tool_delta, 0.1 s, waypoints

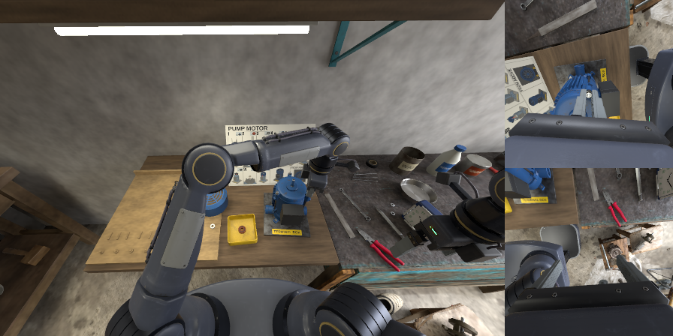R 372 403 133, 0 100 0, 100 0 3, 104. L 199 499 359, 0 100 0, -28 0 -96, 9. Base. Camera 1575, 0 73 69, 100 0 0

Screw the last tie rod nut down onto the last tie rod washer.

R500500500 L499500502499500533495 B500501500
